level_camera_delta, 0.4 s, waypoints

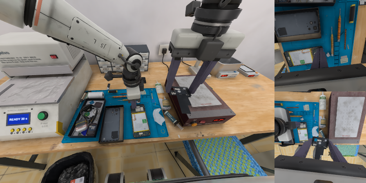R 145 214 222, 0 100 0, 100 0 -6, 70. L -18 394 281, 1 100 4, -13 -4 99, 0. Base. Head -5 46. Camera 418, 0 72 70, 100 0 0

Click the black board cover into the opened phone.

R500500500500500500497 L499505496499500501505 B500500500
